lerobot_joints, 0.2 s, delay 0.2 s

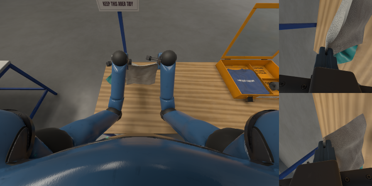R joints -11 26 121 -8 -106 96, 616 -138 315, 67 0 -75, -75 0 -67, 3. L joints -17 27 119 -12 -105 -80, 616 97 312, 66 0 -75, -75 0 -66, 4. Torso joints 679. Base. Head 0 60. Camera 97 0 788, 50 0 -87, 0 -100 0
{"right_j1.pos": -11.4, "right_j2.pos": 26.1, "right_j3.pos": 121.3, "right_j4.pos": -7.9, "right_j5.pos": -106.0, "right_j6.pos": 96.2, "right_grip.pos": 3, "left_j1.pos": -17.2, "left_j2.pos": 27.0, "left_j3.pos": 119.0, "left_j4.pos": -12.0, "left_j5.pos": -105.3, "left_j6.pos": -80.3, "left_grip.pos": 5, "t1.pos": 679.0, "forward.pos": 0.0, "left.pos": 0.0, "turn_left.pos": 0.0, "pan.pos": 0.1, "tilt.pos": 60.1}

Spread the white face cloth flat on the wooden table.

{"right_j1.pos": -11.0, "right_j2.pos": 21.8, "right_j3.pos": 121.5, "right_j4.pos": -7.4, "right_j5.pos": -102.5, "right_j6.pos": 97.3, "right_grip.pos": 3, "left_j1.pos": -16.8, "left_j2.pos": 23.0, "left_j3.pos": 119.4, "left_j4.pos": -11.1, "left_j5.pos": -102.3, "left_j6.pos": -79.4, "left_grip.pos": 0, "t1.pos": 679.0, "forward.pos": 0.0, "left.pos": 0.0, "turn_left.pos": 0.0, "pan.pos": 0.2, "tilt.pos": 60.0}
